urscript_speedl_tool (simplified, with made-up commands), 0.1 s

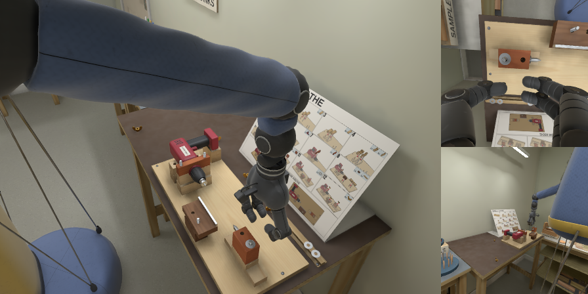R 104 617 470, 0 100 0, -49 0 87, 25, tips 0 -25 158, 15 23 160, -15 23 160. Base. Camera 749, 0 63 78, 100 0 0

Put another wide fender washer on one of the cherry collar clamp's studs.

speedl(in_tool([-0.210, 0.110, 0.009, 0.00, 0.00, 0.00]), a=5)
rq_move(213)
set_thumb([0.000, 0.000, 0.000])
set_index([0.000, 0.000, 0.000])
set_middle([0.000, 0.000, 0.000])
set_base([0.000, 0.000, 0.00])
